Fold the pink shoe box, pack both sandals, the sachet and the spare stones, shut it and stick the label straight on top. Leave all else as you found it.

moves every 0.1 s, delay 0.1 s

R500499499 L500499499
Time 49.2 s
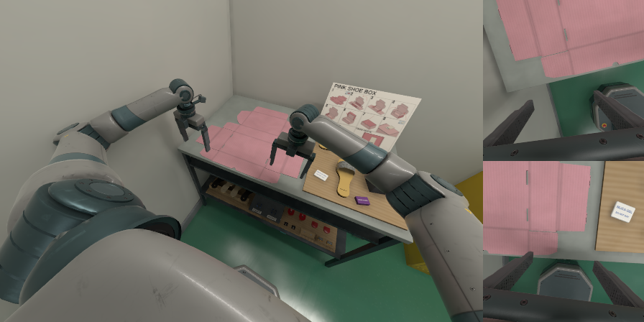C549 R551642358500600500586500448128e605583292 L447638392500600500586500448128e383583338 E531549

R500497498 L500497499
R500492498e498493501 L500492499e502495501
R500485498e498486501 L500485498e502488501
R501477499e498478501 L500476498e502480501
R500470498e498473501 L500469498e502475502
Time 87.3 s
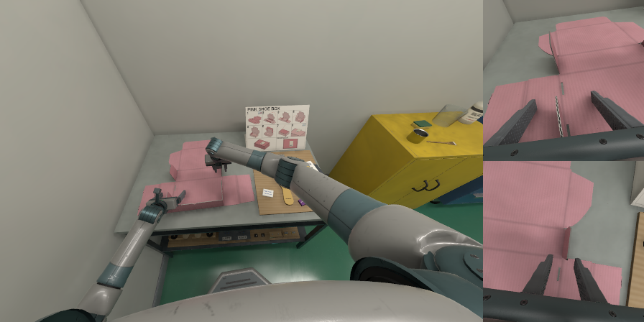C550 R471691394497596527599500513045e545612331 L405705362493566575599498511116e398649228 E492550

R494501551
R496502533503500500500
R498500517
hold
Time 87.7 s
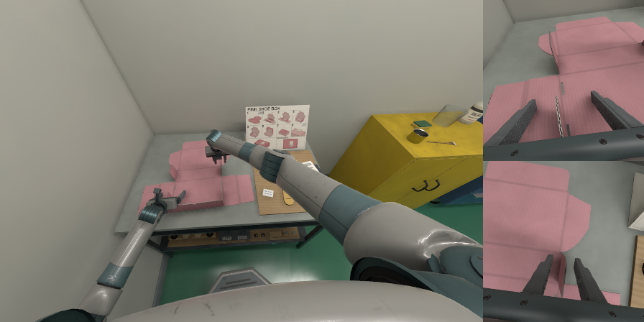C550 R469691409496595529599500514045e532605332 L405705362493566575599498511116e398649228 E492550

hold
hold
R500500500501500500460
R500500500500500500460
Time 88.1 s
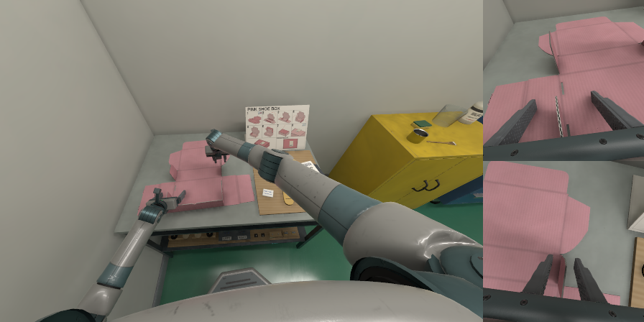C550 R469691409496595530599500513041e530604332 L405705362493566575599498511116e398649228 E492550

R500500500500500500475
hold
hold
hold
R503495492501500500506
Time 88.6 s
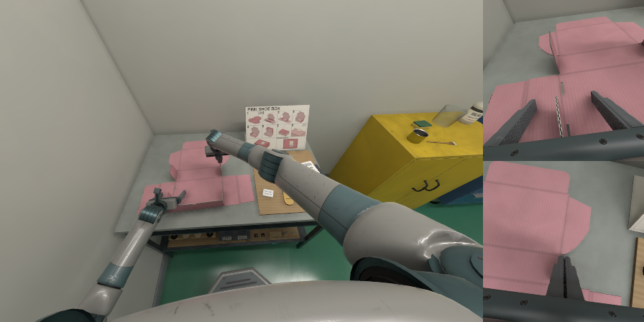C550 R469691409496595531599500514002e531604332 L405705362493566575599498511116e398649228 E492550

R505490483502500500500
R505486474503500500500
R504485468503499501500
R502488465502499502500e535512499
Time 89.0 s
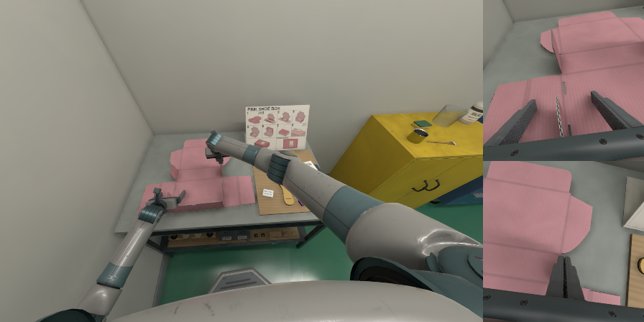C550 R471689405497594535599499512003e538608332 L405705362493567574599499511116e398649228 E492550

R501491463501499502506
R500496462500498502500
R500499463
R500504462
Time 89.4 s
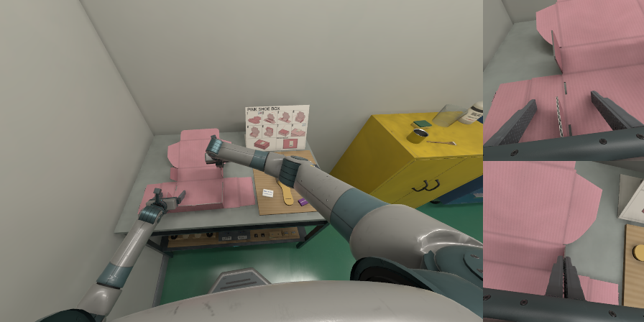C550 R472686395497592538599498511004e548612331 L405705362492566574599500511116e397649228 E492550

R499508461498498502506
R498513461497497502500
R499519462497497501506
R499524465e508515490
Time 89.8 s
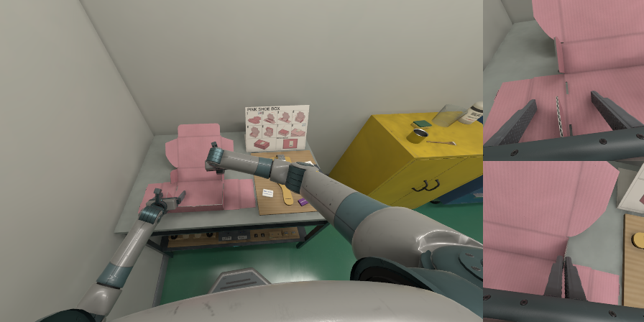C550 R474687385496592540599499511006e554617329 L405706362492566574599500510116e397649229 E492550

R500529469
R500534473
R500536478497498501506
R500530485
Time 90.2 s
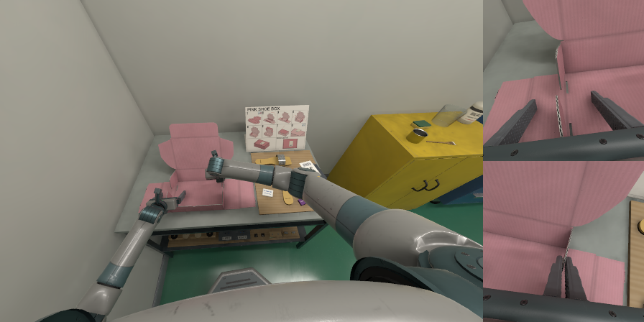C550 R474693377496592539599499512007e556621327 L405705363492566575599500510116e397649230 E492550

R499519493498498501506
R498510497498499501506
hold
R498505499499499501506
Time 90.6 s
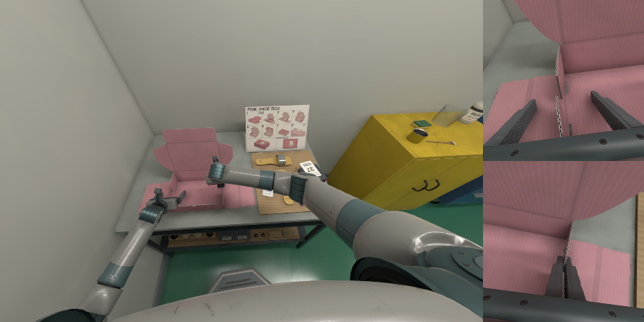C550 R475698373496592538599499512004e557624323 L405705362492566574599500511116e398649229 E492550

hold
R497504499499498501506
R497504500498498501500
hold
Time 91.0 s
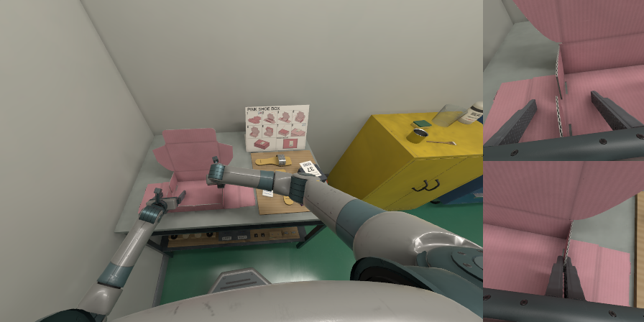C550 R475698373496592539599499512004e557624323 L405705362492566574599500511116e398649229 E492550

hold
hold
R500514495499502501500
R503522492499505501500
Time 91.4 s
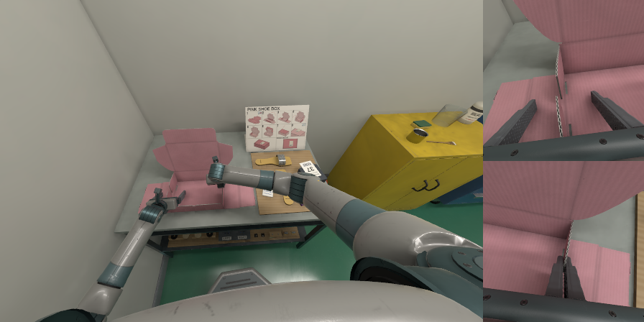C550 R475698373497592538599499511004e557624323 L405705362492566574599500511116e398649229 E492550

R504523491
hold
R502509498498501500506
hold
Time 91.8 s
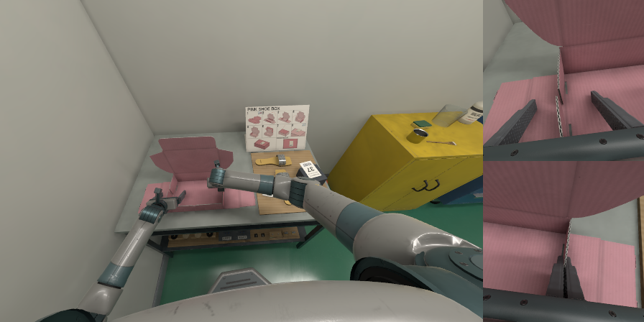C550 R476703371497592539600500508003e557627321 L405705362492566574599500511116e398649229 E492550

hold
hold
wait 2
R502502500499500500490 L502506502506501501468
R502500500 L504504503506503501460
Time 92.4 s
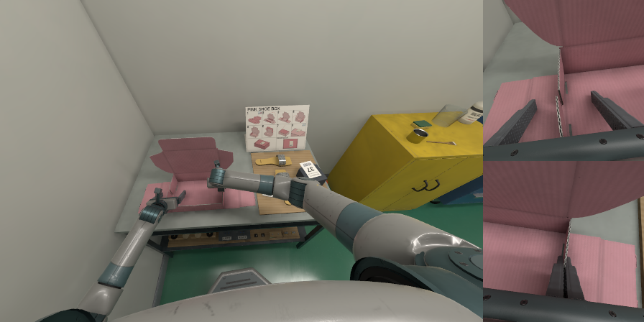C550 R476703371497592538600500507002e557627320 L405705362492566574599500511116e398649229 E492550

R501498500 L505502504507503501460
R501497500 L504501504507503501460
L503501502506502501460
L502502501505501501485
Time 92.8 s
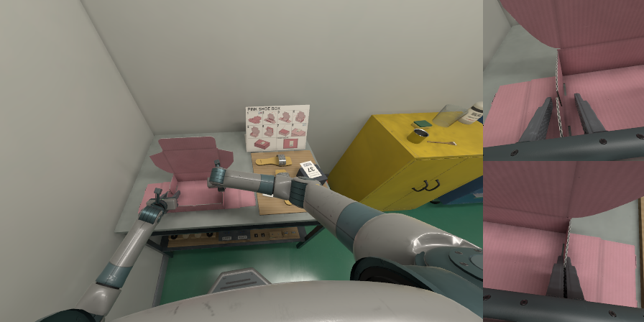C550 R476702370497593537600500507002e558626320 L406704362494565576600500508035e397648228 E492550

L502503500
L502504500504500501480
hold
hold
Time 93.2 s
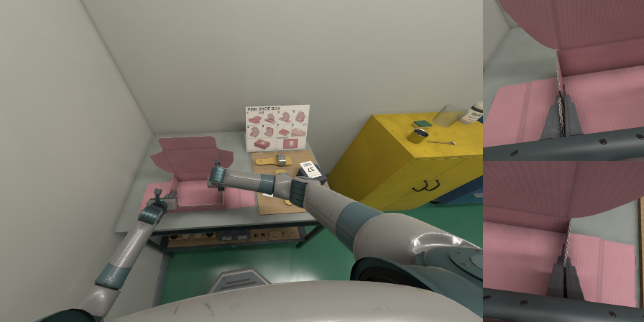C550 R476702370497593537600500507002e558626320 L407704362495564577600500507003e397648228 E492550

hold
L501507499
L501509499502500500500
R501499501501500500523 L501511499
L501512499
R500496500
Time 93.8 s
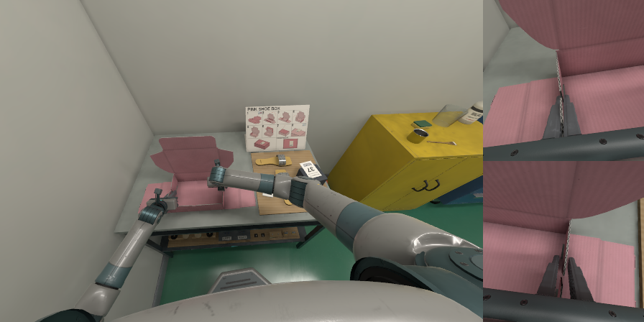C550 R476702370497593537600500507025e558626320 L406704363495564576600500507002e396648228 E492550

R500478499e503491508
R502457500500500500497e509485514
R511446501499500502500e521482516
R524451500498500504491e536485512 L500512498
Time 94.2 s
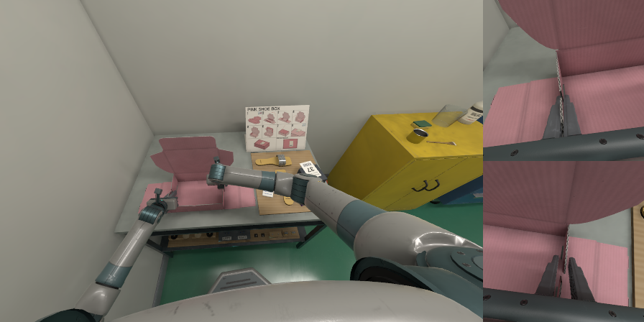C550 R476694371497593538600500507022e559624322 L406705363495564576600500507002e396648229 E492550

R544468500496500507500e559490504 L499511498503500499500
R561484500494500510495e578493494 L498511498503500498500
R575496500493499513500e592494484 L497512498503500497500
R580502501492499514495e596491476 L496512498503500496500
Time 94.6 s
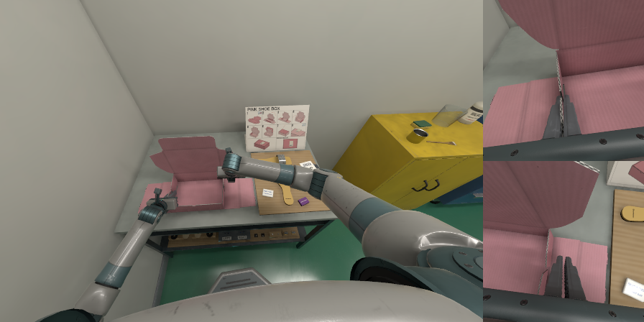C550 R490684371489594534599509507005e574621325 L406705363495565576600499507002e396648229 E492550

R578512501491499515500e589489471 L496512498503500495500
R570522501489498515500 L495512498
R555536502489498514500 L495512498503500497500
R540545502489498511500
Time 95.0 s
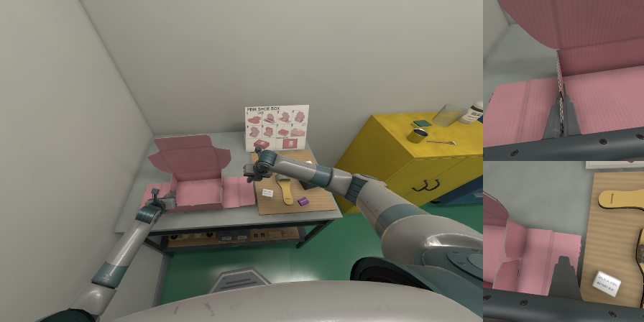C550 R514688371474594523596525507000e603618316 L405705363498565576600494508002e393647229 E492550

R522545502493498507500
R509537501496499504500
R501523500
hold
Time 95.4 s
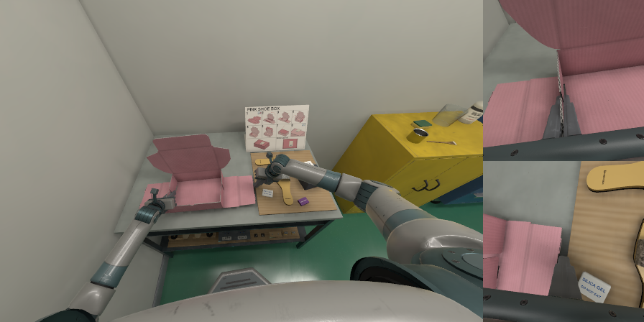C550 R522702371465593515594534507000e609619311 L405705363498565576599493508002e392647229 E492550

R499503500
hold
hold
hold
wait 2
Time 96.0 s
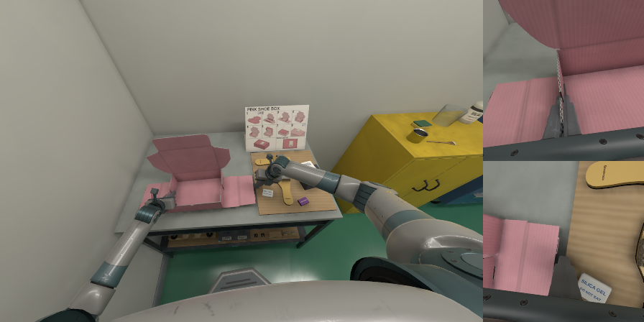C550 R522704372465592515594534507000e609620310 L405705363498565576599493508003e393647229 E492550

R497500499
hold
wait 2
R494501500
R490503499502501500500
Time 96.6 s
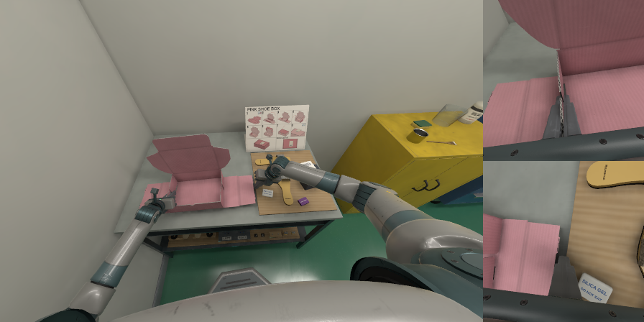C550 R522704371465592515594534507000e609620310 L405705363498565576599493508003e393647229 E492550

R487502499 L497511498
R488500499503501500500 L498511498504501501500
R490496499 L498511498504501503500
R489491499 L499512498504501504500
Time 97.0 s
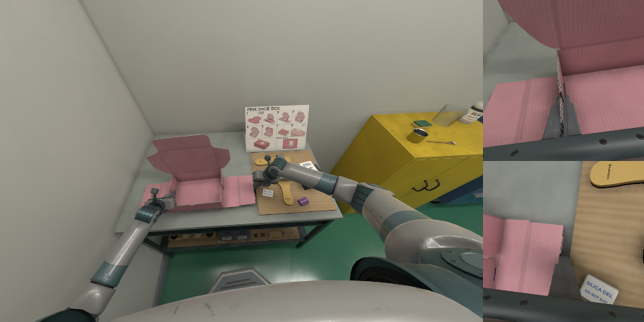C550 R519704371466592518594534506000e607622310 L405705363498566576599494508002e393647229 E492550

R486480498502501500500 L500512498504501505500
R481469498504501501500 L501512499504501504500
R477460497505501501500 L501512499504501503500
R474457497505502501500e498494509
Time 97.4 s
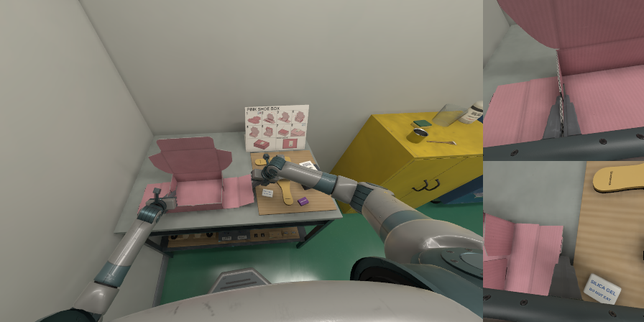C550 R517700371466592520594533506000e607621310 L405705363494566575600500508002e395648229 E492550

R470457497505502501500
R466459497505502501500
R462462497505502501500 L499512498
R460465496506502500500
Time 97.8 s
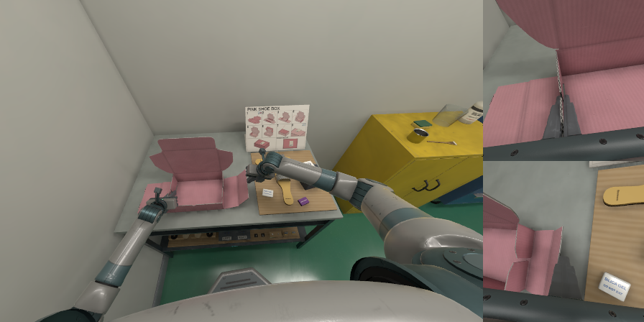C550 R509686371466590526594534506000e606619313 L405705363495566575600500507002e395648230 E492550

R457469496506502500500
R455473496506502500500
R453477496506501499500
R452481496506502496510
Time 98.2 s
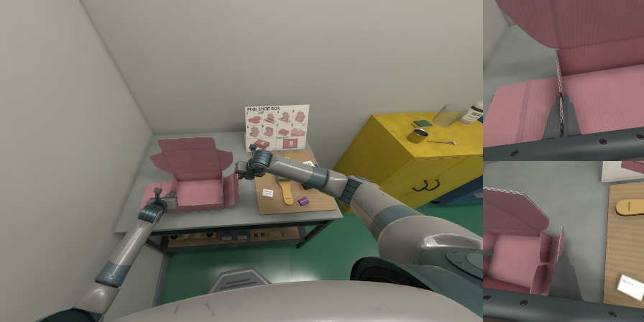C550 R497676370466588533594534506000e598621317 L405705363495566575600500507002e395648230 E492550

R454486498508502492508e446503517
R458493502511503489527e444502515
R469504509514504493500
R480514515517504499540
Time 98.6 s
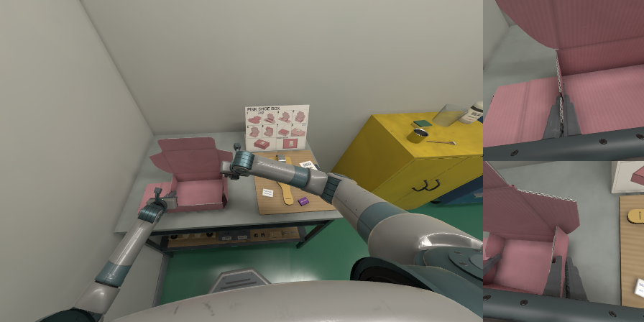C550 R483671369473587541596527507023e582622321 L405705363495566575600500507002e395648230 E492550

R494524516517504504531
R502529515516504507520
R506535513515504507500
R506537511514504506500e506523473
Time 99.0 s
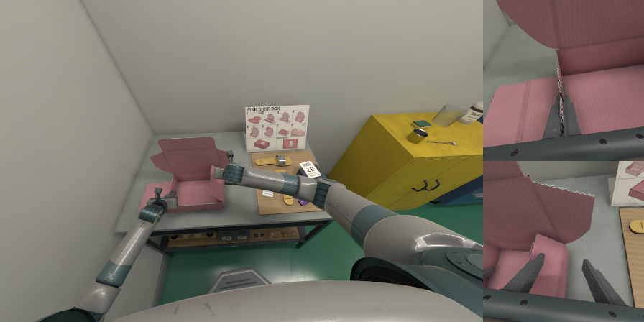C550 R479677374474578557596527507083e578628317 L406705363494566575600500507002e396648230 E492550

R504529507510503503500
R502518504506502501500
R502508502
hold
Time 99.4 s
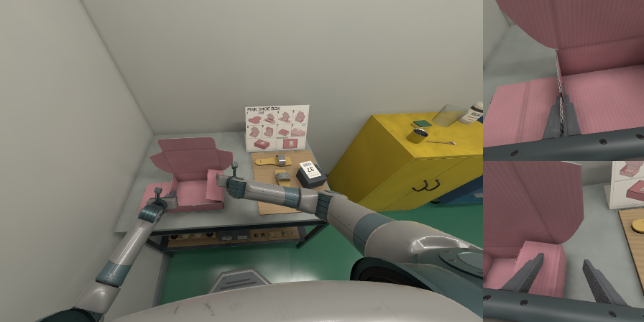C550 R480685377472569567595532507084e580634310 L406705363495566575600500507002e396648230 E492550

hold
hold
R495502501
R488501502500500498483
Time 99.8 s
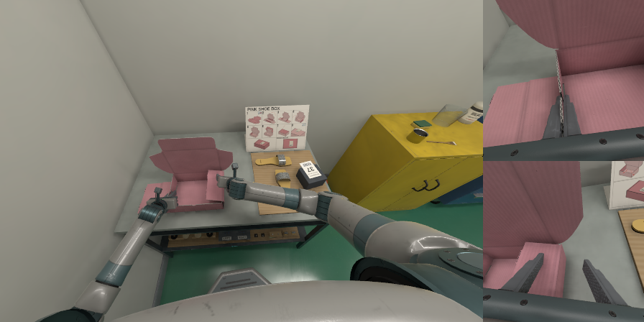C550 R480686377472568568595532507084e580634310 L406705363494566575600500507002e396648230 E492550

R479502502
R474504502500501496476
R474510502500501491500
R477515501500501485503e454498508
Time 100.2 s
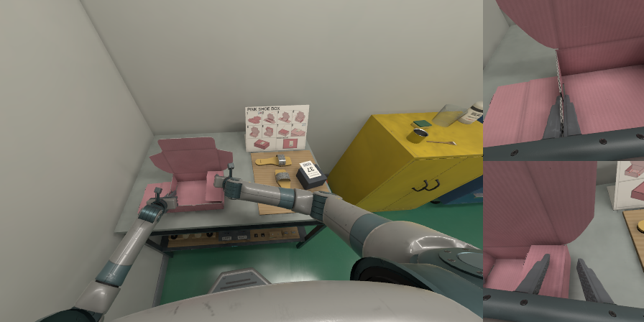C550 R475686377473568568595531507058e574635310 L405705363494566575600500507002e396648230 E492550

R484523499501500482500e455497507
R492528499501500481500
R500531499501500482500
R505532500500500484488
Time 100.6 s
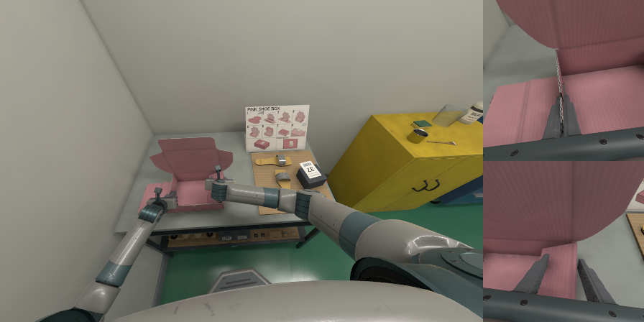C550 R469692377485571569599514507061e561634312 L406705363494566575600500507002e396648230 E492550

R507530500500500489500
R508525500500500494478
R508517500
R506509499500500500486
